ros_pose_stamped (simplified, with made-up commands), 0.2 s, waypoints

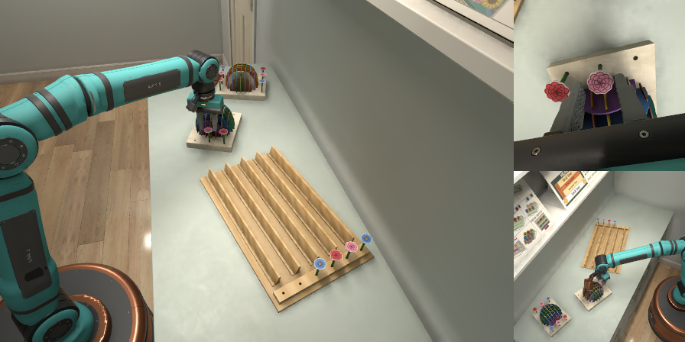R 552 500 97, 0 0 -100, -97 23 0, 37. Base. Camera 636 -415 792, 7 70 -71, 100 -8 2
pose: {position: {x: 0.5525, y: 0.5005, z: 0.0971}, orientation: {x: -0.621, y: 0.784, z: 0.000, w: 0.001}}
gripper: {position: 0.0367}
base: {forward: 0.0000, left: 0.0000, turn_left: 0.000}

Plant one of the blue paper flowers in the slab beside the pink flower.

pose: {position: {x: 0.5875, y: 0.4375, z: 0.1571}, orientation: {x: -0.684, y: 0.729, z: 0.001, w: 0.001}}
gripper: {position: 0.0397}
base: {forward: -0.0002, left: -0.0001, turn_left: 0.000}
